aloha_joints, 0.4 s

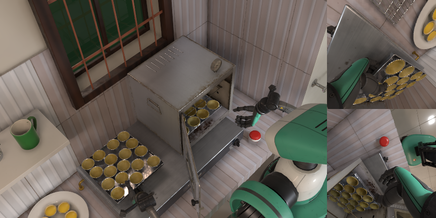R joints -10 43 1 127 -135 74 0, 441 -259 1071, 86 39 -34, -30 -15 -94, 37, tips 15 21 124, 21 73 125, 4 73 125, -12 73 122, -28 75 109. L joints 20 45 -36 77 -133 28 3, 598 329 946, 97 -23 -10, 9 -3 100, 35, tips 15 -27 124, 21 -77 125, 4 -77 126, -12 -76 122, -27 -80 109. Torso joints 445. Camera -191 694 2464, 50 -40 -76, -69 -72 -8
[0.351, 0.779, -0.626, 1.341, -2.320, 0.482, 0.051, 0.36, 0.015, -0.027, 0.124, 0.021, -0.077, 0.125, 0.004, -0.077, 0.126, -0.012, -0.076, 0.122, -0.027, -0.080, 0.109, -0.177, 0.749, 0.023, 2.218, -2.360, 1.300, -0.006, 0.39, 0.015, 0.021, 0.124, 0.021, 0.073, 0.125, 0.004, 0.073, 0.125, -0.012, 0.073, 0.122, -0.028, 0.075, 0.109, 0.445]

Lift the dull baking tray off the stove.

[0.347, 0.782, -0.623, 1.347, -2.321, 0.480, 0.055, 0.30, 0.015, -0.033, 0.124, 0.021, -0.077, 0.125, 0.004, -0.075, 0.125, -0.012, -0.076, 0.122, -0.027, -0.080, 0.109, -0.179, 0.749, 0.024, 2.220, -2.361, 1.300, -0.006, 0.39, 0.015, 0.020, 0.124, 0.021, 0.073, 0.125, 0.004, 0.073, 0.125, -0.013, 0.074, 0.121, -0.028, 0.075, 0.109, 0.445]
